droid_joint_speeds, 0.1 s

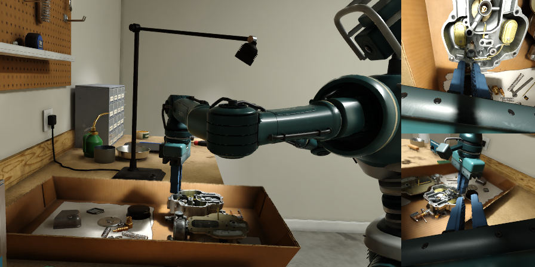R joints 59 11 -70 98 -102 29 -43, 409 217 178, 6 98 -21, 91 4 42, 12. L joints 71 77 -71 107 86 -92 63, 406 396 84, 0 1 -100, -54 84 1, 12. Torso joints 429. Camera -231 1007 368, 67 -73 -16, -73 -68 6

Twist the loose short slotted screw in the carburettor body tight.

[0.00, 0.00, 0.00, 0.00, 0.00, 0.00, 0.00, 0.89, -0.08, -0.01, 0.10, -0.01, -0.01, -0.03, 2.06, 0.89, 0.000]
